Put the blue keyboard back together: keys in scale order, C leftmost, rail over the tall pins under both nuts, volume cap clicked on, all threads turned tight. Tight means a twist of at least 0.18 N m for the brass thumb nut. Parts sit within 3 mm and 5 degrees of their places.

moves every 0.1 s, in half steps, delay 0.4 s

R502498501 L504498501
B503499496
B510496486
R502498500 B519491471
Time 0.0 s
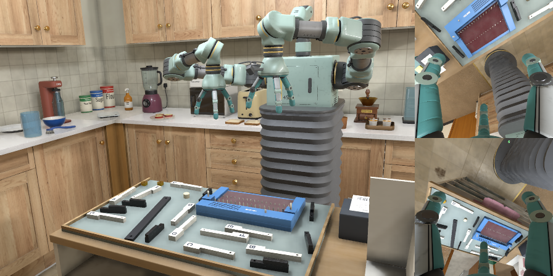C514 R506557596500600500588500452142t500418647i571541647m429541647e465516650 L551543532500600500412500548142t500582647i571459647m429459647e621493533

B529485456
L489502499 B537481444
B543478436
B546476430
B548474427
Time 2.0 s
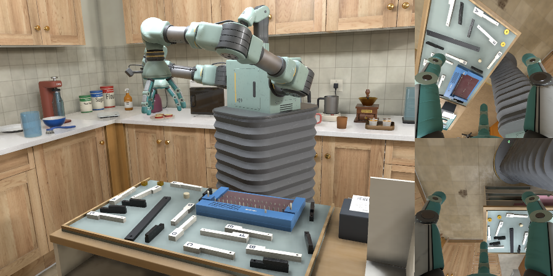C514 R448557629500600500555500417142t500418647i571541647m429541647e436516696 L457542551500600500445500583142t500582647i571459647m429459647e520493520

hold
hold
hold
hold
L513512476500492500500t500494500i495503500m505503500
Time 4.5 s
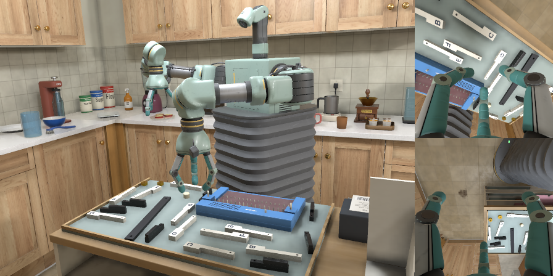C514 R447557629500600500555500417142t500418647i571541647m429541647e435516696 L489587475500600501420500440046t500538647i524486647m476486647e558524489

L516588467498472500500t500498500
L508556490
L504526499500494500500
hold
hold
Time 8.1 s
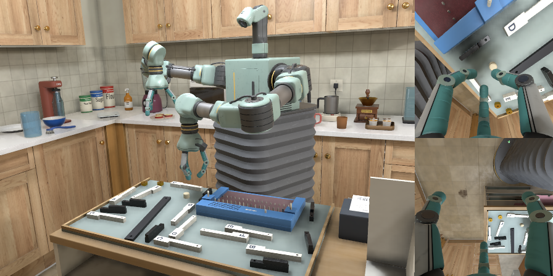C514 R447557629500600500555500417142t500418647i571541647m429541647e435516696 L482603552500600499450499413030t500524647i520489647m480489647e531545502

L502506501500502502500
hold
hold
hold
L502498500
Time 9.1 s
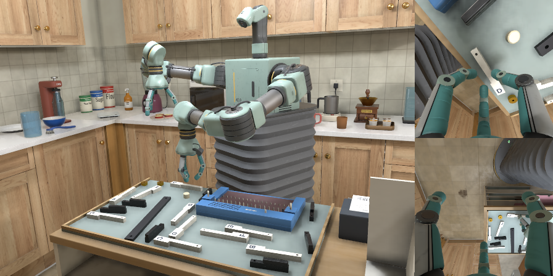C514 R447557629500600500555500417142t500418647i571541647m429541647e435516696 L480612568500600500449500414030t500524647i520489647m480489647e522552512

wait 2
L504508499
L502520500
L502530500
L502532500
L502528500
L502522500
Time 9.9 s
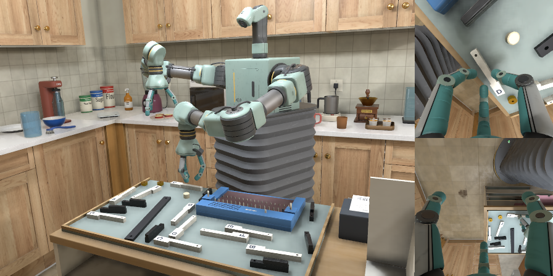C514 R447557629500600500555500417142t500418647i571541647m429541647e435516696 L480613568500600500449500414030t500524647i520489647m480489647e522553512

hold
hold
hold
L504498499t500495500i495502500m505502500
Li495503500
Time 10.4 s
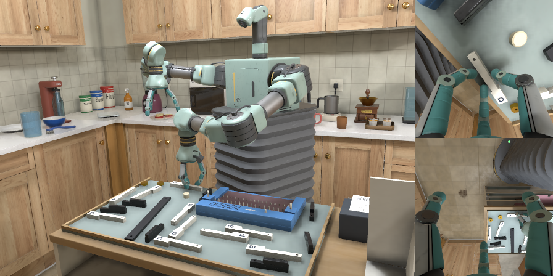C514 R447557629500600500555500417142t500418647i571541647m429541647e435516696 L480619568500600500449500414030t500524647i520489647m480489647e523556513

Lt500495500
Lt500497499i496503498m504503498
Lt500495498i494504497m506504497
hold
Lt500495498
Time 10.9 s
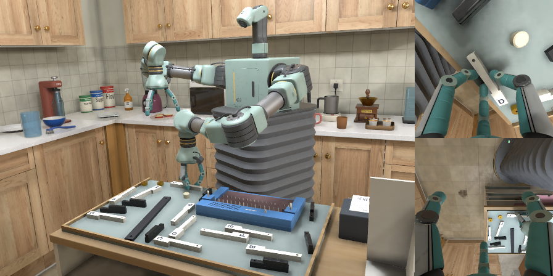C514 R447557629500600500555500417142t500418647i571541647m429541647e435516696 L480620568500600500449500414023t500520647i517490647m484490647e523557513

hold
Lm502503499
Lt500495498i498503499
hold
hold
hold
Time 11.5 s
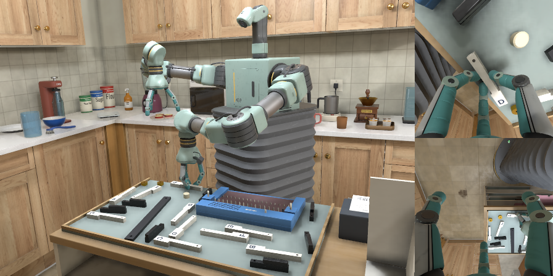C514 R447557629500600500555500417142t500418647i571541647m429541647e435516696 L480620567500600500449500414017t500519646i513492646m487492646e523557513

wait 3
L502482500i499504499m501503499
L505466497
L524438482500512502500m500503499
L549424459502524501500i499503499
L581432430502542500500
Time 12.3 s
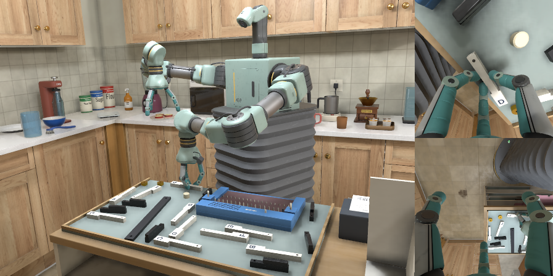C514 R447557629500600500555500417142t500418647i571541647m429541647e435516696 L480620567500600500449500414017t500519646i513492646m487492646e523557513

L605452410502556500500
L621474397502570500500
L626486394502578500500i499504499m501504499
L626494394502584501500
L626496394500588502500
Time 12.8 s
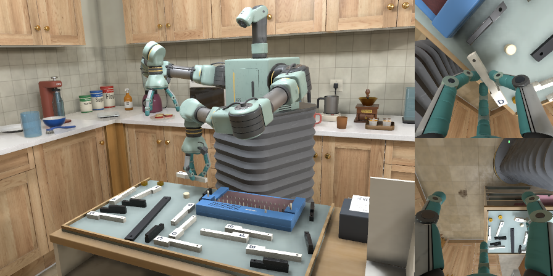C514 R446557629500600500555500417142t500418647i571541647m429541647e435516696 L487608560500600500437500422017t500519646i513492646m487492646e528549506

L625496392500590502500t500494498
L625494392500590502500
L625494392500588502500
L626496394500584502500
L626498394500576502500t500495498i499503499m500503500
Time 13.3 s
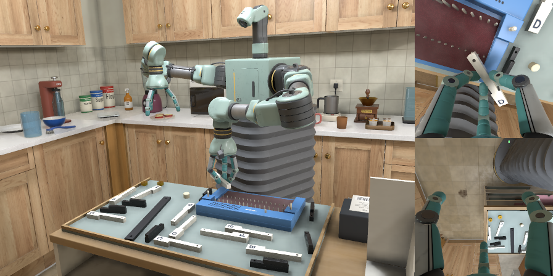C514 R447557629500600500555500417142t500418647i571541647m429541647e435516696 L513606539499600502405500468017t500519646i513492646m487492646e559539489

L622500397500566500500
L604508414500548500500t500496498i500502499
L578516435500534500500i500502500m500502500
L546514462t500497499
hold
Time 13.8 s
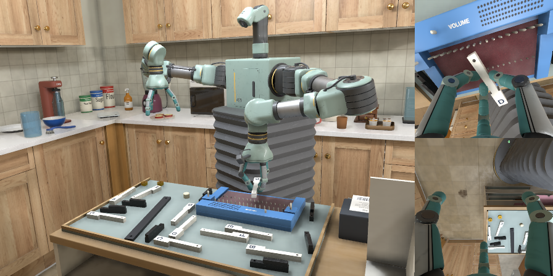C514 R447557629500600500555500417142t500418647i571541647m429541647e435516696 L538606516499600503404498526017t500519647i513492646m487492646e598532487

Lt500496498m501503499
L500498502t500496498m500502499
L501498504t500497499i500501500
Lm499501500
L501498504t500496499i499502499m501502500
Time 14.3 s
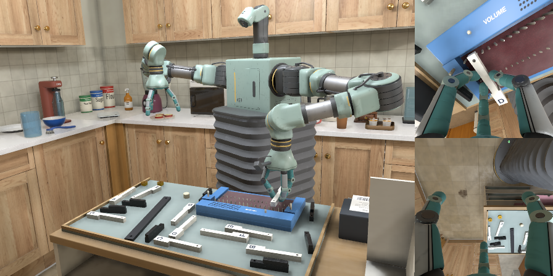C514 R447557629500600500555500417142t500418647i571541647m429541647e435516696 L551608505499600504410498544018t500519647i514492646m486492646e619531494

L501500504501500498500i497502499m503502499
L499502504t500497499i498502499m502502499
L499506504i499501499m501501499
L501508504t500498499i500501499
L500512502m500501499
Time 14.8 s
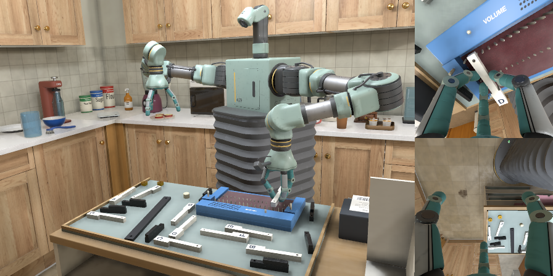C514 R447557629500600500555500417142t500418647i571541647m429541647e435516696 L551608506499600503410498544018t500519647i513492646m486492646e619531494

L502514501i500501500m500501500
L502514501
L502514501t500496499i497503499m503503499
L500516502498500500500m503503498
L500516502
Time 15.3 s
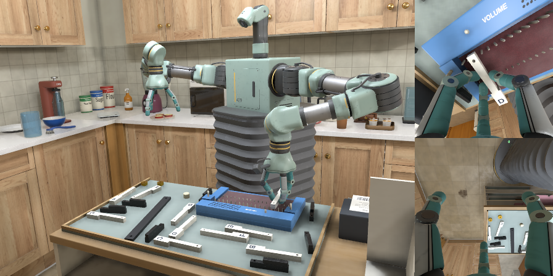C514 R447557629500600500555500417142t500418647i571541647m429541647e435516696 L551610506501600504410499544018t500519647i513491646m487491646e617531493

L500514502497500503500i499501499m501502499
L503510503t500498499i500501500m500501500
Lt500500499i501500500m500500501
L502500501498500500500t500502500i501499500m499499500
L500498502t500503500i503499500m497499500
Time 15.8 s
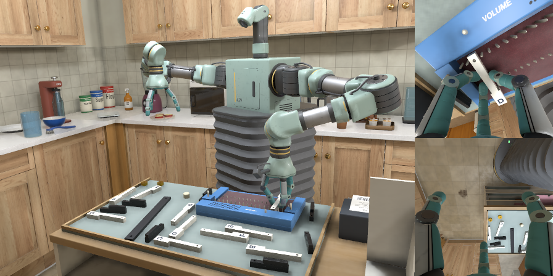C514 R447557629500600500555500417142t500418647i571541647m429541647e435516696 L551614506500600503410499544016t500519647i512492646m488492646e616532493

Lt500504500i504498500m496498500
hold
Lt500501500i503498500m496498500
Li502499500m496498500
Lt500499500m496498501
